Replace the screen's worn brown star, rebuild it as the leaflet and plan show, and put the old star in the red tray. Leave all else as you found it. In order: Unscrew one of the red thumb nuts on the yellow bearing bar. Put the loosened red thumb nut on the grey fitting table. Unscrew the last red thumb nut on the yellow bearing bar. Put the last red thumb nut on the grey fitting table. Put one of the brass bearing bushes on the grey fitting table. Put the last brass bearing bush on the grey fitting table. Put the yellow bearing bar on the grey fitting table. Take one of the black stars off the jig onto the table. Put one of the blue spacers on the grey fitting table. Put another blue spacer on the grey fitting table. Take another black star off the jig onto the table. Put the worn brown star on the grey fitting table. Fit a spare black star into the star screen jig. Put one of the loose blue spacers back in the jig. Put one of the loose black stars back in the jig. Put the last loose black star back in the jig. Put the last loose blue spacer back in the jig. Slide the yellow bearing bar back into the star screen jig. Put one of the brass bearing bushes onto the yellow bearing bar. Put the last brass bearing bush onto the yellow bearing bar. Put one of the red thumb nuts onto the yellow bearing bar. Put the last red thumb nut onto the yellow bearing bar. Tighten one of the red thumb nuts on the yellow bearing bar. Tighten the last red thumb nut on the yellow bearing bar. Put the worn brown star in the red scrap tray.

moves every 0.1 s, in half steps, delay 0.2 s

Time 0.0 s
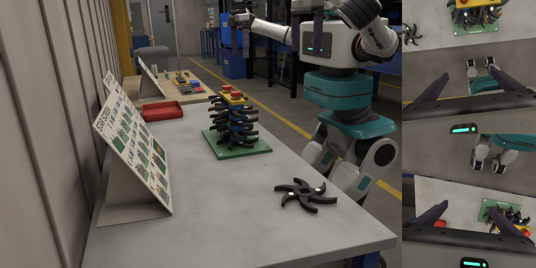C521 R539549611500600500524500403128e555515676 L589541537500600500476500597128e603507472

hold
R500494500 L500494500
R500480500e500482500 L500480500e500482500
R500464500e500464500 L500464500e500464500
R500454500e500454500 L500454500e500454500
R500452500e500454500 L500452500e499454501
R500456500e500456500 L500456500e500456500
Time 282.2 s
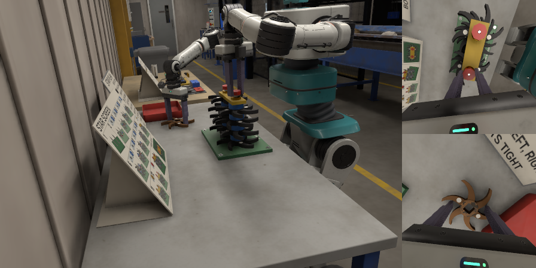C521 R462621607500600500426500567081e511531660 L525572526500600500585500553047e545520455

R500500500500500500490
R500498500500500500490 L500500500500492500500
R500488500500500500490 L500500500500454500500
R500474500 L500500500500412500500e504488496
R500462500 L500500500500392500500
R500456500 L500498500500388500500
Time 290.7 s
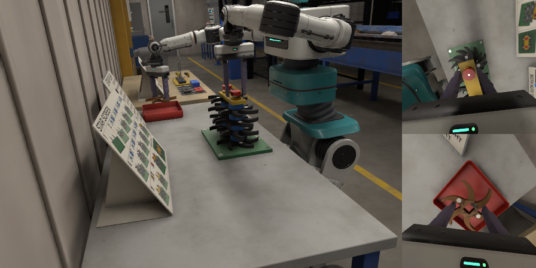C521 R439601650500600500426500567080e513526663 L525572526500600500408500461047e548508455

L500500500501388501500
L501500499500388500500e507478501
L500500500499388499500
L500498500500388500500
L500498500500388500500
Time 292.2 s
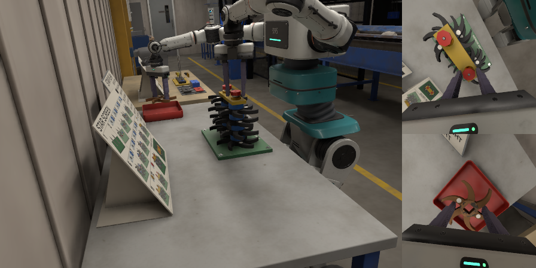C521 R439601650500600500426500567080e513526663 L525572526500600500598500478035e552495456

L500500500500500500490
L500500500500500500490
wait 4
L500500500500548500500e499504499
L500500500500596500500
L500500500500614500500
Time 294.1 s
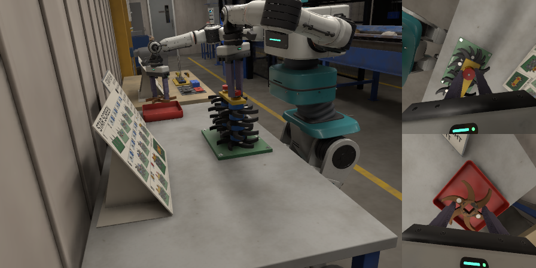C521 R439602651500600500426500567080e513526663 L525572526500600500412500453034e548507454

L501500499500614500500e497514497
L500500497500614500500
L500500497500616500500
L500500497500616500500
L500500497500616500500e499512499
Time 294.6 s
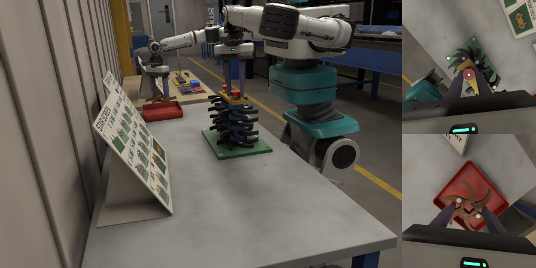C521 R439601651500600500426500567080e513525663 L525572526500600500412500547034e547512454

L500500497500616500500
L499500499500614500500
L499500499500614500500
L499500499500612500500e499512499
L499500499500596500500
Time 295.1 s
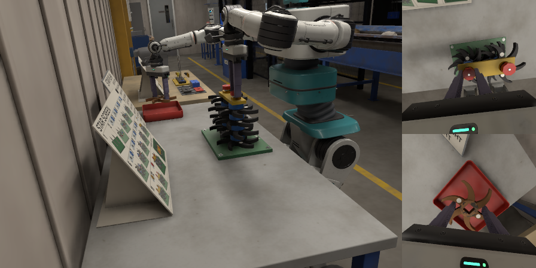C521 R439601650500600500426500567080e513526663 L525572526500600500500500600034e546517455

L499500499500578500500
L500500500500568500500
L500500500500564500500
L500500500500550500500
L500500500500532500500
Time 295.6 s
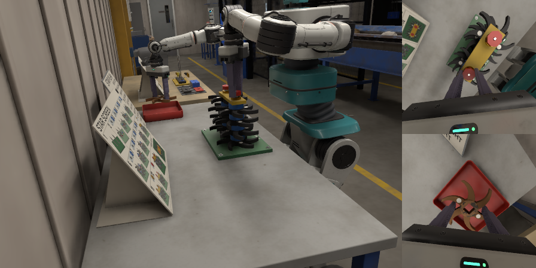C521 R439601650500600500426500567080e513526663 L525572526500600500568500574034e545519455

L500500500500516500500
L500500500500510500500
hold
hold
R503520497 L500500500500508500518
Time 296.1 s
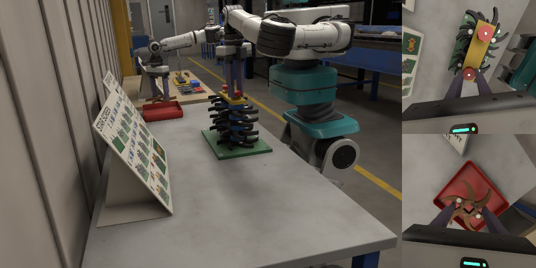C521 R439601651500600500426500567080e513526663 L525572526500600500576500565034e545520455

R504542496
R504554496
R500556497
R500552500
R500544500
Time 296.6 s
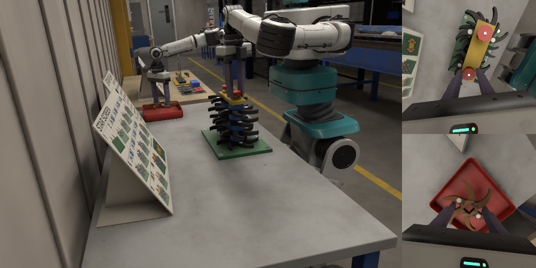C521 R440612650500600500426500567080e512530662 L525572526500600500577500563052e545520455

R500532500
R500520500
R500510500
L500496500
L500480500
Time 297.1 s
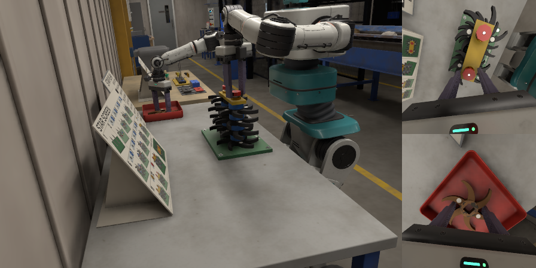C521 R440620650500600500426500567080e512534661 L525572526500600500578500562052e545520455

L501462496500496500540
L511454472500478500540e523468480
L522454445500458500540e547468456
L532472419500440500540e579464436
L537490404501428499540e599478428
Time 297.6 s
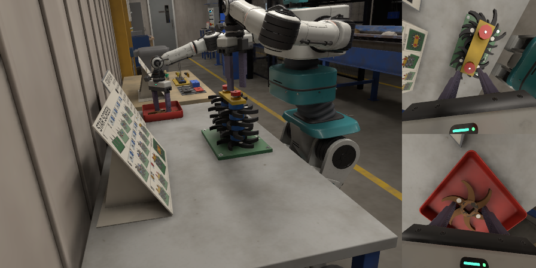C521 R440620650500600500426500567080e512534661 L528563520499600500567500574058e550514450

L540498399501424499540
L541502397500422497529
L541502397499422499500
L541502400499422499500
L537504407499426499500
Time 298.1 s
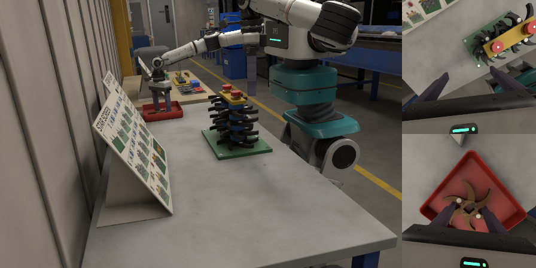C521 R440620650500600500426500567080e512534661 L539562493499600501502499600128e580515433

L532508419499434499500
L524510441499450499500
L514510464499466499500
L505508483499482499500
hold
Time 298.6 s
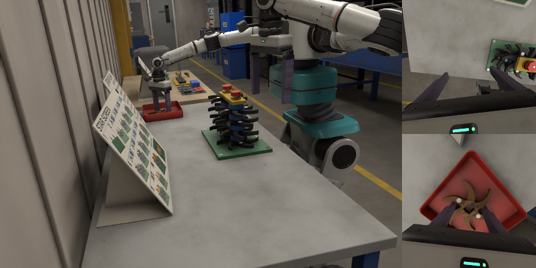C521 R440620650500600500426500567080e512534661 L546564474499600501450499586128e602520428

hold
hold
R500502500500500500517
hold
hold
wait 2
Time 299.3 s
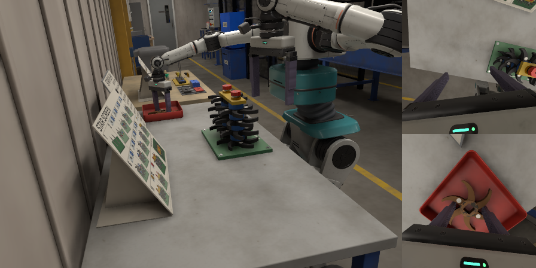C521 R440620650500600500426500567082e512534661 L546564473500600500447500585128e602520428

hold
R500488500
R500472500
R499448501
R500422500
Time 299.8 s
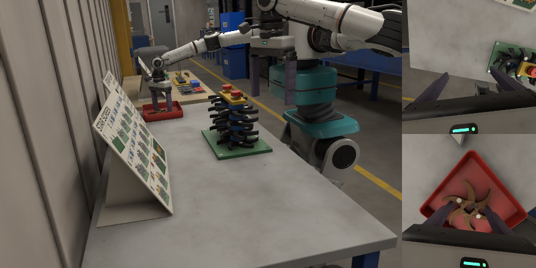C521 R440619650500600500426500567097e512533662 L546564473500600500448500585128e602520428

R504404498
R510398498e512448519 Le500502500
R527404494500500500531
R549414490
R572436489
